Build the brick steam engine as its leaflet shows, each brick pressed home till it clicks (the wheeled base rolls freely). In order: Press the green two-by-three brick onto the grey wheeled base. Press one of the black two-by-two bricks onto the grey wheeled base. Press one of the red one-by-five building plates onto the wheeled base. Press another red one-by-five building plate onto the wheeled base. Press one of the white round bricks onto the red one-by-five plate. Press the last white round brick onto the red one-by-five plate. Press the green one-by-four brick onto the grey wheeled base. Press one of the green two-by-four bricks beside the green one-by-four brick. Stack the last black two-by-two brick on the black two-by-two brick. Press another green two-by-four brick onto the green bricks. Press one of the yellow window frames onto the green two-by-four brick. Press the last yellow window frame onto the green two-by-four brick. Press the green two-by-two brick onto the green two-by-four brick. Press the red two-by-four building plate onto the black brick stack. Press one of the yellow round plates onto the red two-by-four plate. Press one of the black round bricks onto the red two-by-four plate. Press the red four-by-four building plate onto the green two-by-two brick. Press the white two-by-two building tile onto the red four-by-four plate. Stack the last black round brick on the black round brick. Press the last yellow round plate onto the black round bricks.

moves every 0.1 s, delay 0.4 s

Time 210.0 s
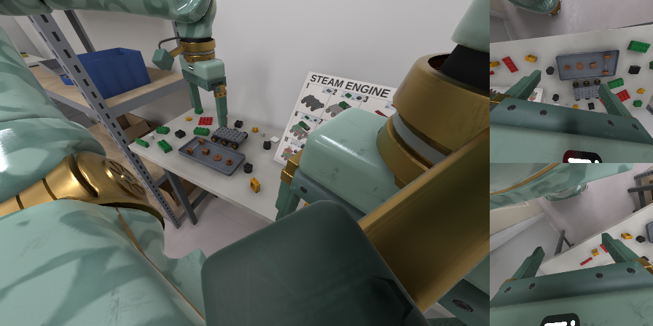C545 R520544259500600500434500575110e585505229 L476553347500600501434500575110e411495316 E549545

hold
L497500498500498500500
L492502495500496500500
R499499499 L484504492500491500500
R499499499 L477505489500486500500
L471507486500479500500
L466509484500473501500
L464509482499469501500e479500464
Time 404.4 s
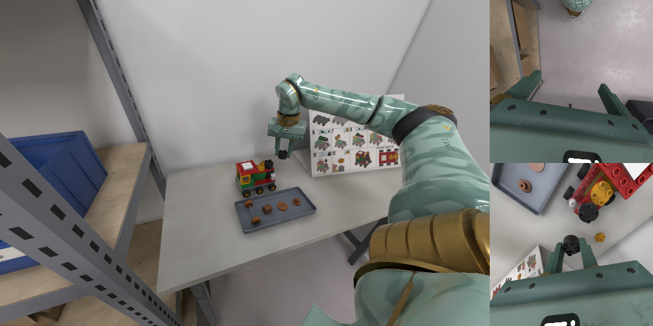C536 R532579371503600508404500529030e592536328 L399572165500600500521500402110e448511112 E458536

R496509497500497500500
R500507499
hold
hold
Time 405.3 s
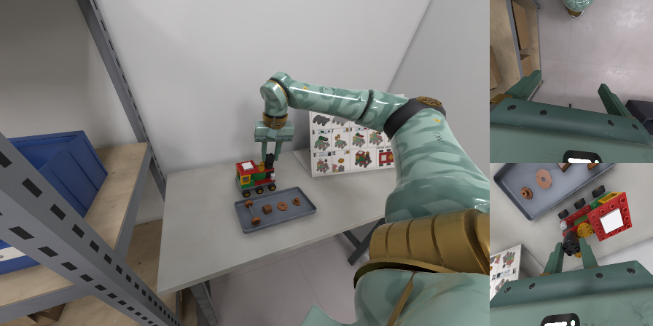C536 R521579364500600509400500499030e587533331 L399572165500600500521500402110e448511112 E458536

R501503502
R500503502
R500504501
R500506500
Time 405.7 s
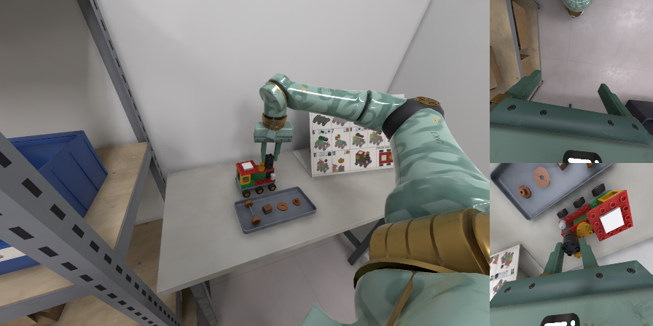C536 R520580365500600509400500499030e586533331 L399572165500600500521500402110e448511112 E458536

R501508500
R501510500
hold
hold
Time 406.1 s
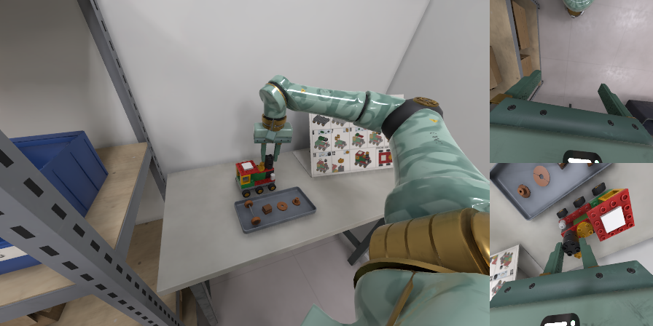C536 R520580366500600509400500499030e586533332 L399572165500600500521500402110e448511112 E458536

hold
hold
hold
R501504501
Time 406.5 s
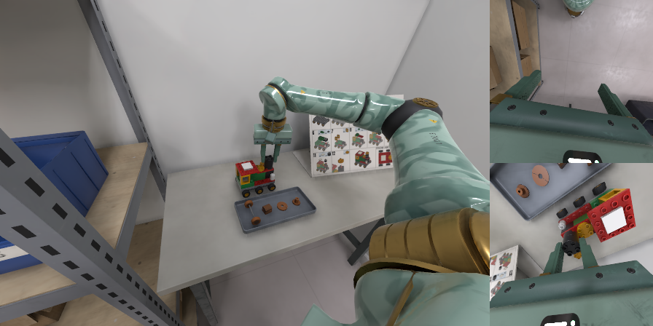C536 R520581366500600509400500499030e586534332 L399573165500600500521500402110e448511113 E458536

R502500501499500500510
hold
R500500500
hold
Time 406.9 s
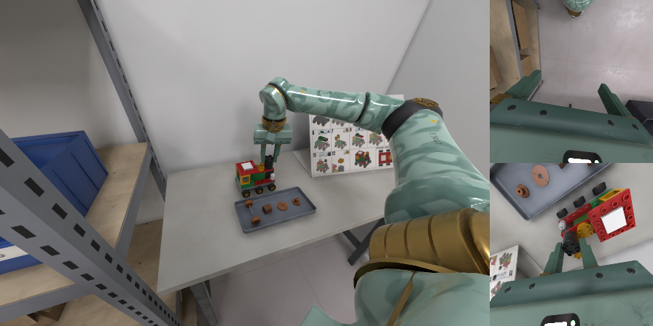C536 R520581366500600509400500499030e586534332 L399573165500600500521500402110e448511112 E458536

R500498499
R500494500
R500490501500501500500
R500486507500502500500
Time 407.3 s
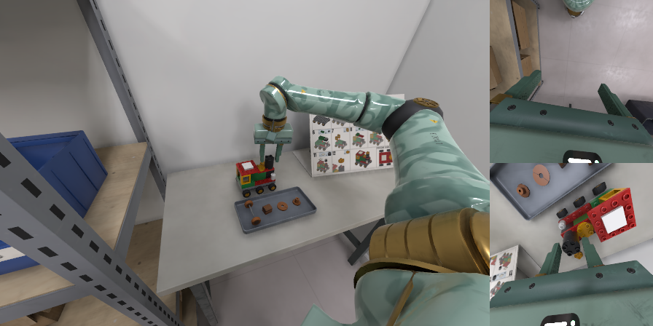C536 R520581365500600509400500499040e586534331 L399572165500600500521500402110e448511112 E458536

R500488516500505500506
R500504529498510500500
R500523540497515500500
R500535544497518500500
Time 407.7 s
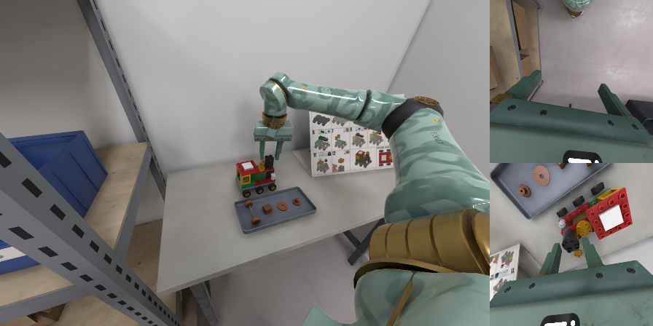C536 R520578366500600508400500500040e586533331 L399572165500600500521500402110e448511112 E458536

R500538543497520501500
R500535534498517501500
R500531525499512501500
R500523515500507501500
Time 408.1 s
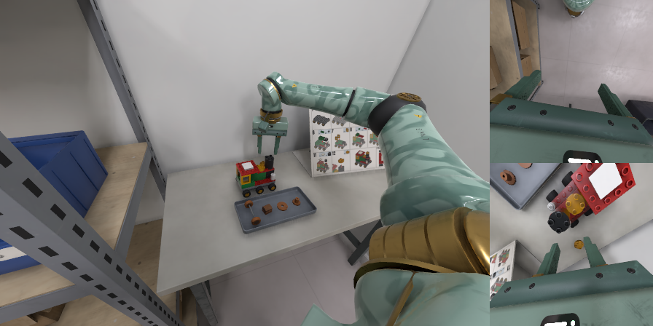C536 R520582379501600505401500517046e580532334 L399572165500600500521500402110e448511112 E458536

R501515507500504501500
R501508502
hold
R500500500
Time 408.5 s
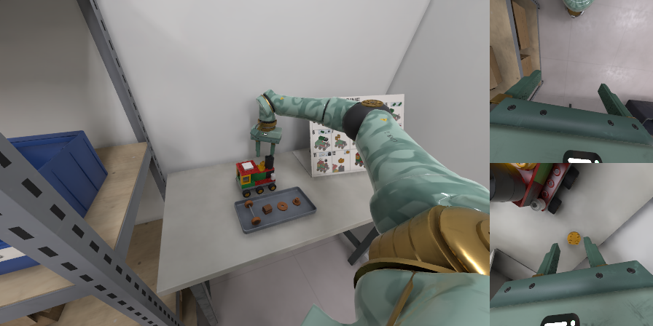C536 R520597392500600500407501537046e569536339 L399572165500600500521500402110e448511112 E458536

hold
R500500500
R500505500
R500510501
R500513501
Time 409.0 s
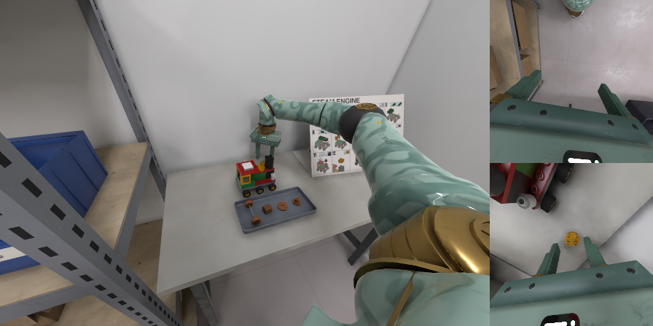C536 R520600394500600500408500539046e568538339 L399572165500600500521500402110e448511112 E458536

R499513500
R500510499
R500505500
R500502500
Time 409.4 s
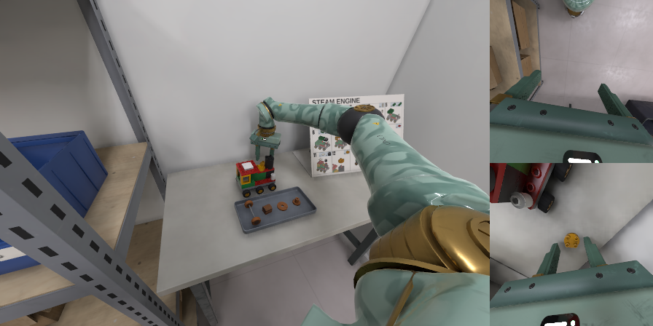C536 R520602394500600500408500539046e567539340 L399572165500600500521500402110e448511112 E458536

hold
hold
R501499500500501500460
R501499500500501500460
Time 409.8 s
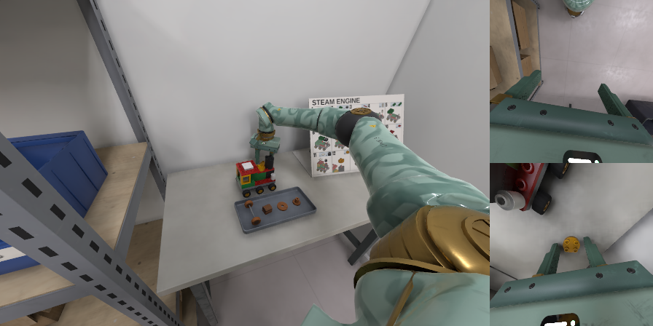C536 R520606394500600500408500539046e567541340 L399572165500600500521500402110e448511112 E458536

R500500500500500500469
hold
hold
hold
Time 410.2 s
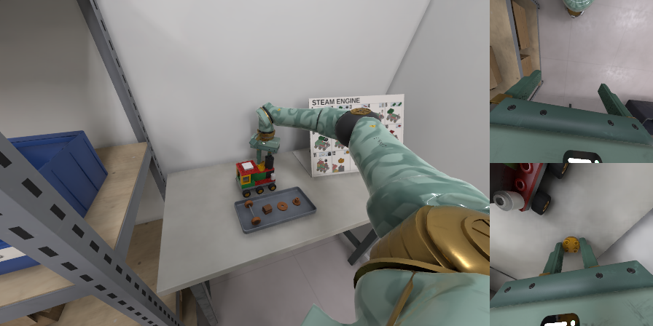C536 R520606394500600500408500540031e567541340 L399572165500600500521500402110e448511112 E458536

R500495499
R500489499500501500500
R501479499500503500500
R501470497500506500500
R500460492500511500500
R500454485500515499500
